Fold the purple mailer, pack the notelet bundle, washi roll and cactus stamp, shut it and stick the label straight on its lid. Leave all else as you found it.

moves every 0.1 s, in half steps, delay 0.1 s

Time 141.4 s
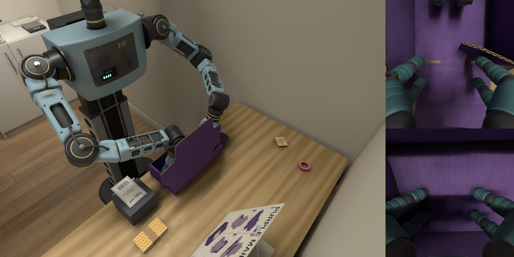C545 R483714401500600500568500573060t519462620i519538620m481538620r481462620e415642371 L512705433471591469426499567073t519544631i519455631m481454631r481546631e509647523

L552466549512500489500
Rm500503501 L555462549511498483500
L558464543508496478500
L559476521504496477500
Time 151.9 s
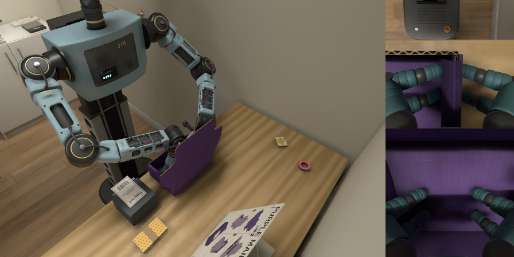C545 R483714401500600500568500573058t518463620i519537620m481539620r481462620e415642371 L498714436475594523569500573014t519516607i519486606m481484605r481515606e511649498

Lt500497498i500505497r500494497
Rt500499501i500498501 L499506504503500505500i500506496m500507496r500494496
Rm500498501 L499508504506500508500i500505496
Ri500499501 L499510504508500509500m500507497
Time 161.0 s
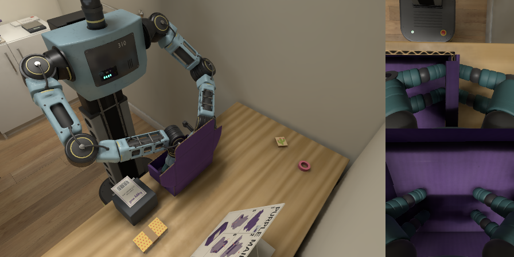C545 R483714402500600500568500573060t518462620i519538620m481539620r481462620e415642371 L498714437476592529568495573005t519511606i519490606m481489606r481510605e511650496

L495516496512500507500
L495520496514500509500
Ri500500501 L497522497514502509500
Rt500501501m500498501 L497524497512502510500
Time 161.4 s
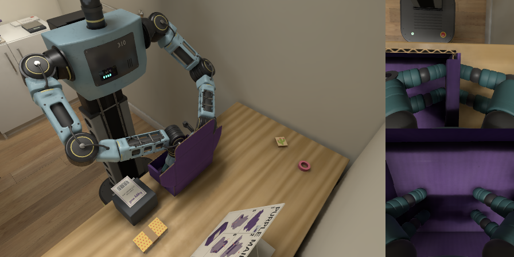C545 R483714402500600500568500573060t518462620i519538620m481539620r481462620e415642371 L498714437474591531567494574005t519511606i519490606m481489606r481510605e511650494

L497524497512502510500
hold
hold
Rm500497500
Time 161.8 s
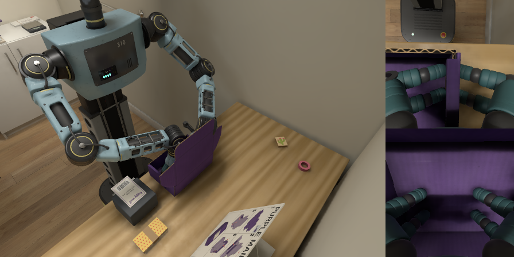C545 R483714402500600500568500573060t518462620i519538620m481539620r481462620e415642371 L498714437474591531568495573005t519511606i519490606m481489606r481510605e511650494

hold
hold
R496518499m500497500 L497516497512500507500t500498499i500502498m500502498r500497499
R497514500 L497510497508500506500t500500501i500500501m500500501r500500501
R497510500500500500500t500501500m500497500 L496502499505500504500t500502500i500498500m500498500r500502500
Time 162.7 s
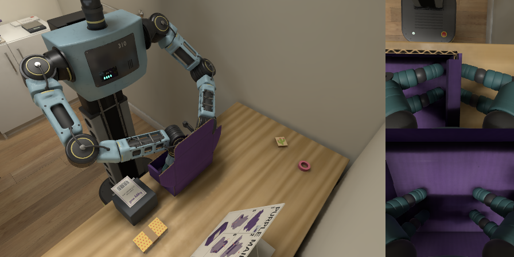C545 R483714402500600500568500574060t518462620i519538620m481537620r481461620e415642371 L498714437474592530567495574020t519519607i519483607m481482607r481517606e511650496

Rm500499500 L500478497498500499500t500504502i500494502m500495502r500506503
Rm500501500 L503456497491502492500r500503502
R497504500 L505434497482502487500t500502502i500496502m500497502r500503502
R497498500m500502500 L507410498471500478500m500497503r500502502
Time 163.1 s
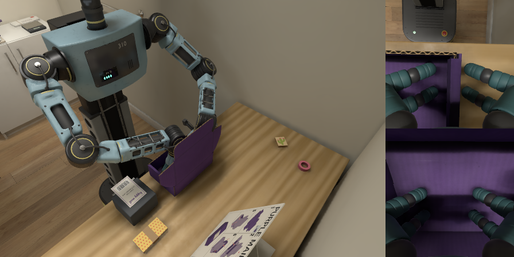C545 R483714402500600500567500574059t519463620i519538620m481536620r481462620e415642371 L498709436476593527567496574033t519525609i519476609m481476609r481525609e512649496

R496484502 L514396502464496472500t500503502i500497503m500496503r500503503
R497458500t499500500 L530398514465484468500t500504504i500495504m500495504r500505504
R496428499t499499500 L548410530470466467500
R493394496500504500500i500500499 L571434552481442473500
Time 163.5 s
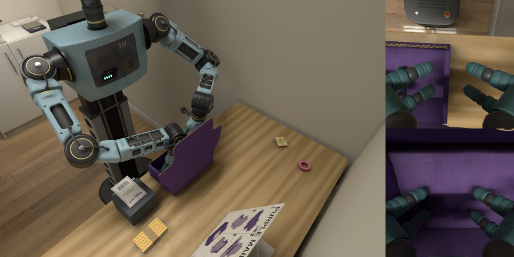C545 R483711402500600500568500574059t519463620i519538621m481538620r481462620e415641370 L502694436490599508564500577041t519529613i519472613m481472613r481528613e516644506

R482376490500508500500t500496505i500504507m500505508r500496507 L591454566490422481500t500508506i500491507m500491507r500509507
R458390472498514499500t500494510i500505509m500506510r500494510 L605472568496408489500t500508506
R429420451495520496500t500495509i500505509m500505509 L610484562501402496500
R398452419492526494500t500496505i500505505m500505505r500495505 L615490550501398498500
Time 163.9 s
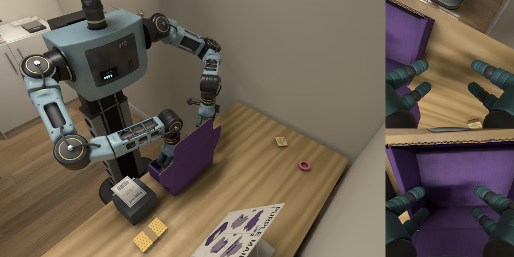C545 R480693399501600499571500570069t518457628i519543627m481543628r481458628e413636365 L517686446499600500526501596057t519537619i519463619m481463619r481536619e518637521

R375472394488532493500t500497502e359470434 L617494541501396498500
R369478379490544494500 L620496538502394501500
R376474377493560496500 L622498538500394503500
R396470381502578501500 L622500538499394504500
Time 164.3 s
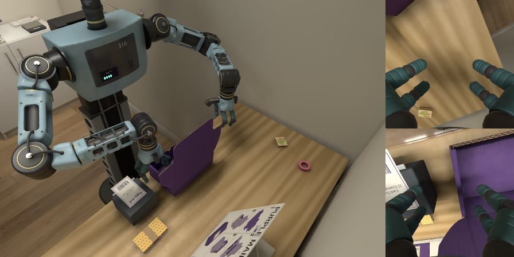C545 R461687383506600493583499555077t518454631i519547631m481547631r481454631e392632354 L536685453498600500469500595060t519538620i519462620m481462620r481538620e518632527

R421472386509594505500 L622504538495394506500
R447478392516606506500 L622506538489394509500
R470486393520614504500 L621508536484396510500
R499500387516616500500 L608508533481408510500
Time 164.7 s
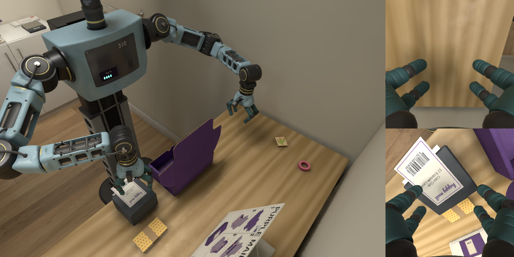C545 R449683365501600497600499507077t518453631i519547631m481547631r481454631e374626351 L556686459494600494421499561060t519538620i519462620m481462620r481538620e518632527

R526516379508614499500e523502498 L588508529481422507500e502496501
R556538377502598501500 L556506521486450504500e500496503
R578554383497580503500 L529502512493474499500
R583562405496554502500
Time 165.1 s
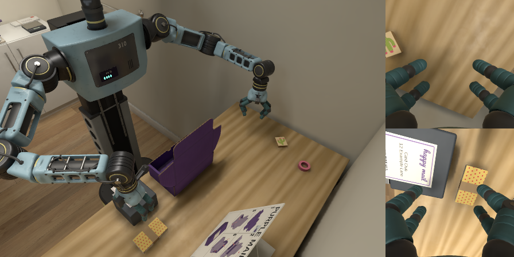C545 R454686345500600503586501448077t518453631i519547631m481547631r481454631e376626351 L570687463494598483403498524060t519538620i519462620m481462620r481538620e519632526

R576556428494534500500
R549540457 L497500500
hold
R508506494494502498500
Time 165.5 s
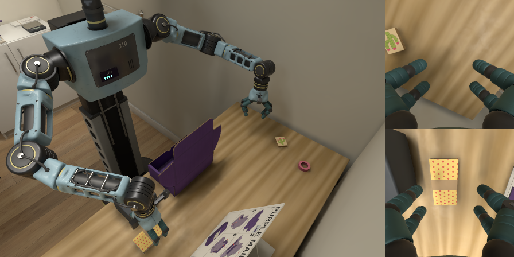C545 R465694334499600502573502432077t518453631i519547631m481547631r481454631e391630353 L571687463495598482403499522060t519538620i519462620m481462620r481538620e518631527

R501502498496500499500
hold
R499500502
hold
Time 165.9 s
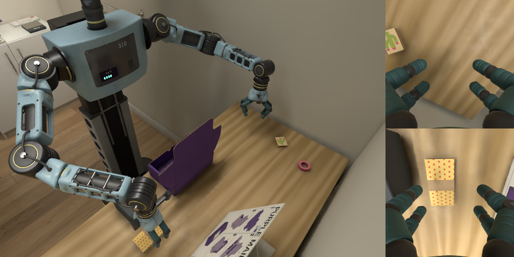C545 R466695333500600500573500432077t518453631i519547631m481547631r481454631e393630354 L570687463495598482403499523060t519538620i519462620m481462620r481538620e518631527

hold
L495498503
hold
L496498502
hold
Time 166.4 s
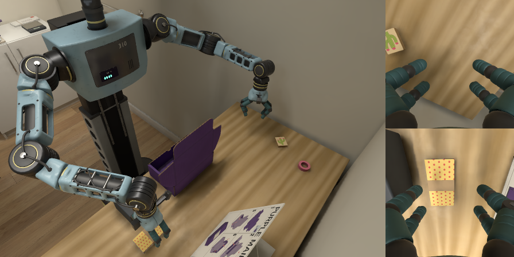C545 R466695334500600500573500432077t518453631i519547631m481547631r481454631e393630354 L570687463495598482403499523060t519538620i519462620m481462620r481538620e518631527

L497498500
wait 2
Rt500499500i500501500m500501500r500499500
Rt500494501i500506501m500506501r500494501
Rt500488501i500512501m500512501r500487501
Rt500485500i500516500m500516500r500483500
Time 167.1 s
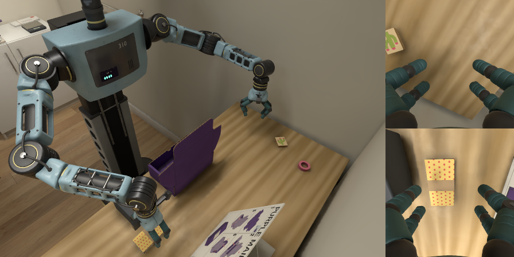C545 R466695334500600500573500432084t518450632i519550631m481550631r481450631e393630354 L570687463495598482403499523060t519538620i519462620m481462620r481538620e518631527

Rt500488499i500514499m500514499r500486499
Rt500492499
hold
Ri500501500m500501500r500499500
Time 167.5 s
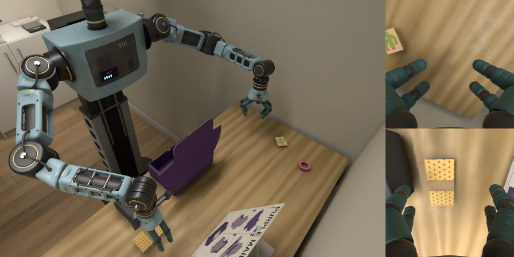C545 R466695334500600500573500432112t518435631i519566631m481566631r481435631e393630354 L570687463495598482403499523060t519538620i519462620m481462620r481538620e518631527

hold
Lt500502501i500499501m500499501r500501501
Lt500508506i500492506m500492506r500508506
Lt500518510i500482510m500482510r500518510
Lt500522509i500476509m500476509r500524509
Lt500518505i500480506m500480506r500520506
Li500488502m500488502r500512502
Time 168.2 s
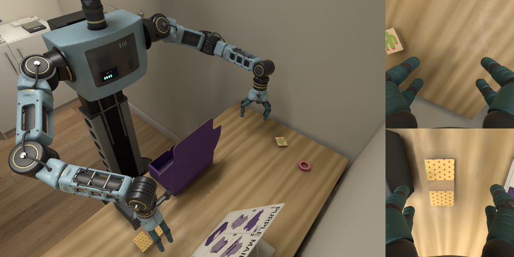C545 R466695334500600500573500432112t518434631i519566631m481566631r481434631e393630354 L570687463495598482403499523094t519556630i519446629m481446629r481554629e518631527

Lt500504500
hold
Lt500501500
R497502500t500513500i500487500m500488500r500513500
R496508502
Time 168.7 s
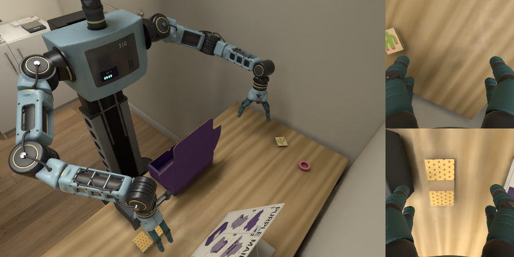C545 R466695334500600500573500432112t518434631i519566631m481566631r481434631e393630354 L570687463495598482403499523112t519566631i519434631m481434631r481566631e518631527

R495516503t500511500i500488500m500489500r500512500
R493524505t500511500i500489500m500489500r500511500
R493528505t500505500i500490500m500489500r500510500
R492530506t500504500i500496500m500496500r500504500
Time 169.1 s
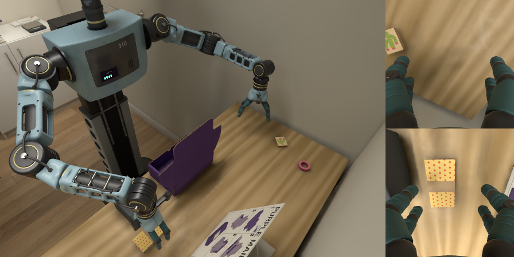C545 R466697334500600500573500432087t518449631i519552631m481553631r481449631e393631354 L570687463495598482403499523112t519566631i519434631m481434631r481566631e518631527

R492530506t500504500i500496500m500496500r500504500
R491530508t500503500i500497500m500497500r500503500
R491530508t500508500i500488500m500488500r500512500
R489530507t500503500i500496500m500496500r500504500
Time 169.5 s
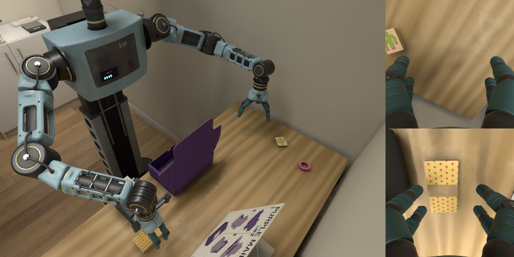C545 R465702335500600500573500432074t518455631i519545631m481546631r481455631e392633355 L570687463495598482403499523112t519566631i519434631m481434631r481566631e518631527

R489530507t500508500i500490500m500490500r500510500
R490528505t500499500i500503500m500503500r500497500
R492528506
R492528506
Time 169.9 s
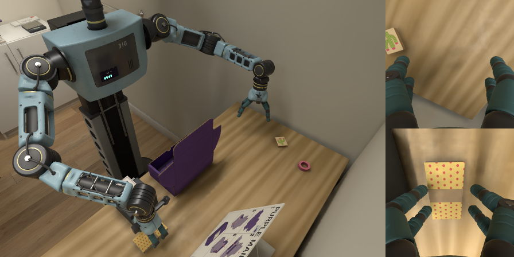C545 R464707336500600500573500432060t518461631i519537631m481538632r481463631e392635356 L570687463495598482403499523112t519566631i519434631m481434631r481566631e518631527

R492524506
R493520505
R495514503
hold
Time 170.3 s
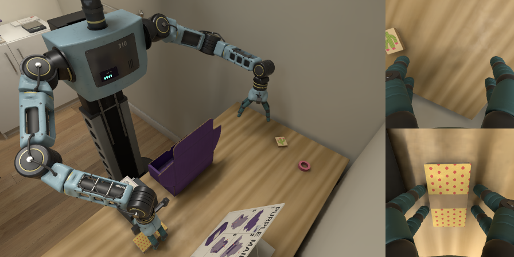C545 R463711337500600500573500432068t518458631i519542631m481542632r481458631e391636357 L570687463495598482403499523112t519566631i519434631m481434631r481566631e518631527

hold
hold
Rt500511500i500489500m500489500r500511500
hold
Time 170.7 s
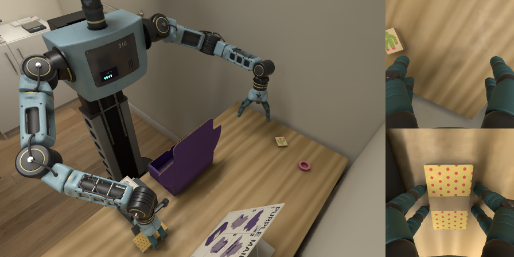C545 R463712337500600500573500432068t518458631i519542631m481543632r481458631e391637357 L570687463495598482403499523112t519566631i519434631m481434631r481566631e518631527

Rt500502500i500499500m500498500r500501500
Rt500504499i500493499m500493499r500507499
Rt500510498i500483497m500484497r500516497
Rt500516496i500475494m500475494r500525494
Rt500515497
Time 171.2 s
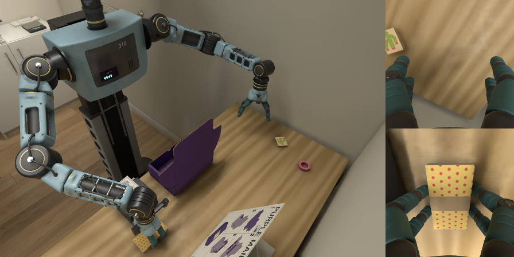C545 R463712337500600500573500432053t518466631i519535631m481535631r481466631e391637357 L570687463495598482403499523112t519566631i519434631m481434631r481566631e518631527

Rm500477495
Rr500522495
hold
hold
hold
hold
R494498500
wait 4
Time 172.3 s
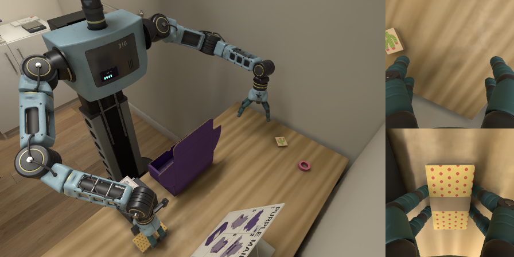C545 R462712337500600500573500432052t518467630i519535631m481535631r481466631e391637357 L570687463495598482403499523112t519566631i519434631m481434631r481566631e518631527

R497490500
R497476500
R500446500
R497416500500496500500e487466481
R484388507500482500500
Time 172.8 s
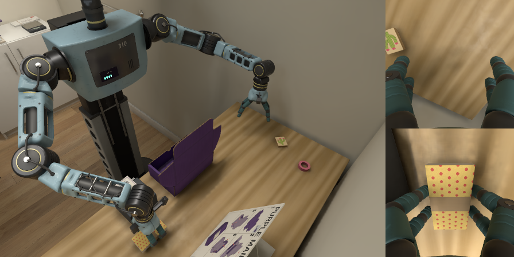C545 R462708337500600500573500432052t518467630i519535631m481535631r481466631e390636356 L570687463495598482403499523112t519566631i519434631m481434631r481566631e518631527

R465376520500464500500
R434394557500434500500
R413422594502410501500
R412454632502396501500
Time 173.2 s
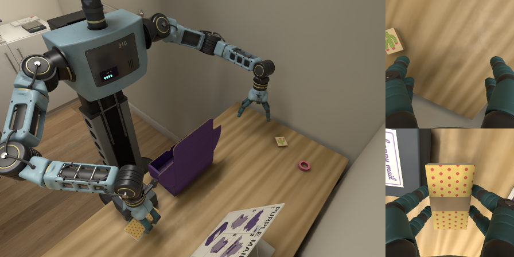C545 R457690341501600499587499451052t518467630i519535631m481535631r481466631e382628352 L570687463495598482403499523112t519566631i519434631m481434631r481566631e518631527

R430474655503394503500
R469488664503396503500
R506494664503402503500e546516502
R548498658503408503500
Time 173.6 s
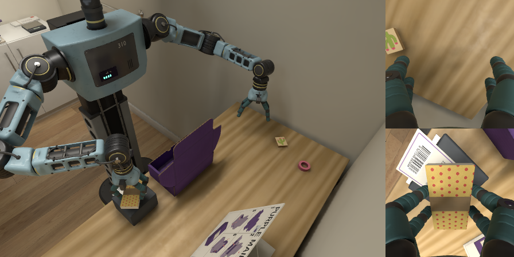C545 R447685365501600499600499506052t518467630i519535631m481535631r481466631e371626352 L570687463495598482403499523112t519566631i519434631m481434631r481566631e518631527

R576502652502412501500
R597502642502424501500
R609502634500436500500
R621502623500448500500
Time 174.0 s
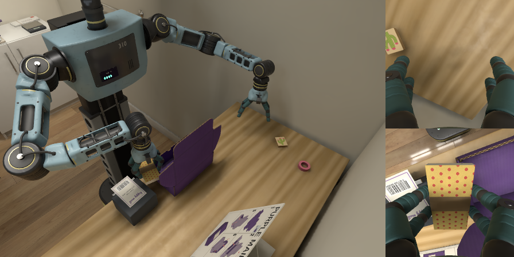C545 R459686389500600500586500551052t518467630i519535631m481535631r481466631e388631353 L570687463495598482403499523112t519566631i519434631m481434631r481566631e518631527

R628504615501458498500
R637510610501468498500
R638518603503476497500
R613544580
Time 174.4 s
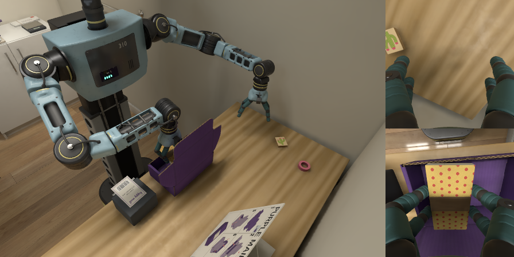C545 R481687407498600500572501569052t518467630i519535631m481535631r481466631e414634364 L570687463495598482403499523112t519566631i519434631m481434631r481566631e518631527

R579570549501492496500
R546592520e531518553
R523602504
R511592496
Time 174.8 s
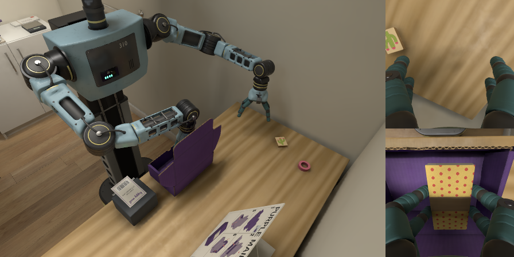C545 R494698416499600500568501573052t518467630i519535631m481535631r481466631e427636378 L570687463495598482403499523112t519566631i519434631m481434631r481566631e518631527

R503576497
R500552497
R497532497t500510499i500482497m500483497r500517497
Rt500503499i500494499m500494499r500506499
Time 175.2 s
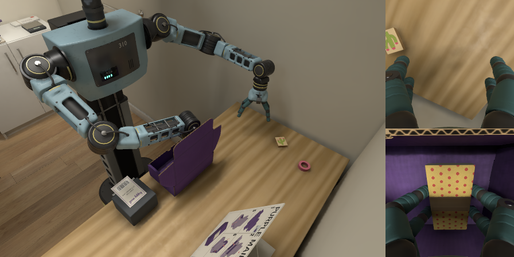C545 R496710416500600500568500573052t518467630i519535631m481535631r481466631e428639382 L570687463495598482403499523112t519566631i519434631m481434631r481566631e518631527

Rt500499500i500501500m500501500r500499500
Rt500497500i500503500m500503500r500497500
Rt500495500i500505500m500505500r500495500
R497500500t500494500i500505500m500505500r500494500
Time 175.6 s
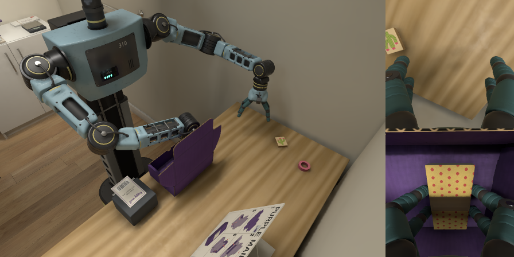C545 R495711415500600500568500573058t518464631i519537631m481537631r481464631e427640382 L570687463495598482403499523112t519566631i519434631m481434631r481566631e518631527

Rt500496500i500503500m500503500r500496500
Ri500501500
R498498499
R498486499
R497470500
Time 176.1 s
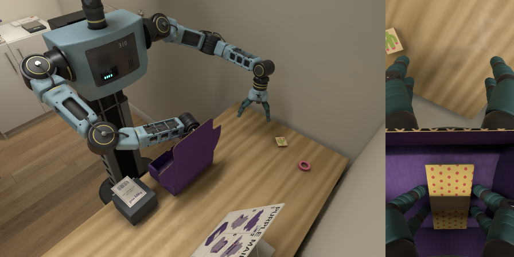C545 R495711415500600500568500573065t518459631i519541631m481541631r481460631e427640383 L570687463495598482403499523112t519566631i519434631m481434631r481566631e518631527

R497434500
R493400496t500507501i500494500m500494500r500506500
R472374484500506500500t500513501i500488500m500488500r500512500
R443368468499512502500t500512500i500488500m500488500r500512500
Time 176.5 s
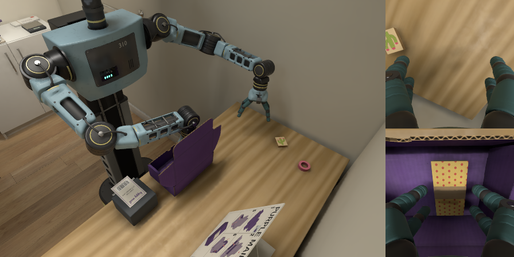C545 R495700415501600501568499573059t518463631i519538631m481538631r481462631e427638380 L570687463495598482403499523112t519566631i519434631m481434631r481566631e518631527

R410384442499522502500t500512500i500488500m500488500r500512500e437468413
R385408419499530502500t500506500i500488500m500488500r500512500
R369434400500538503500t500505500i500495500m500495500r500505500
R363450390500544503500t500504500i500495500m500495500r500505500
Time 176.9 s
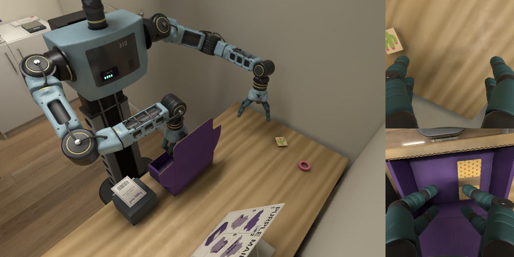C545 R482683406502600500577499564032t518476631i519524631m481524631r481476631e418633367 L570687463495598482403499523112t519566631i519434631m481434631r481566631e518631527

R362464384500552503500t500504499i500496499m500496499r500504499
R365474384500558503500t500508498i500488497m500488497r500512497
R382484395499558504500t500503499i500496499m500496499r500504499
R402490412499552504500t500499501i500501501m500501501r500498501
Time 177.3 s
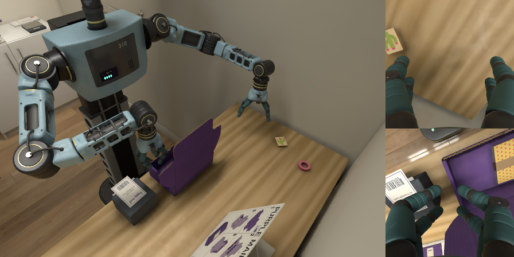C545 R460677388502600500592498540018t518482630i519517630m481516630r481484630e394631354 L570687463495598482403499523112t519566631i519434631m481434631r481566631e518631527

R435496440500536503500
R465498468500520503500
hold
Ri500501500m500501500
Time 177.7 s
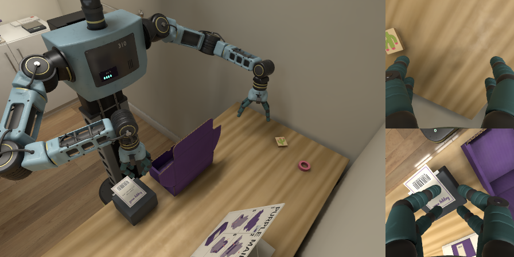C545 R450676378501600500598499521023t518480631i519519631m481519631r481480631e379627351 L570687463495598482403499523112t519566631i519434631m481434631r481566631e518631527

hold
hold
B499501498
B498503490
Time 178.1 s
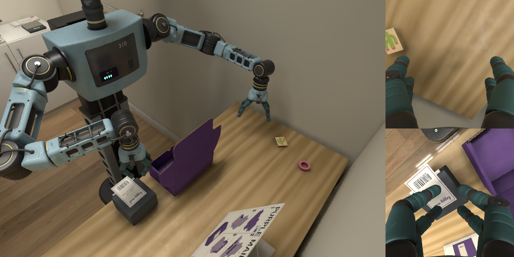C545 R450676378500600500598500521024t518480631i519520631m481520631r481480631e379627351 L570687463495598482403499523112t519566631i519434631m481434631r481566631e518631527

B496506479
B494510468
B491514458
B489517448
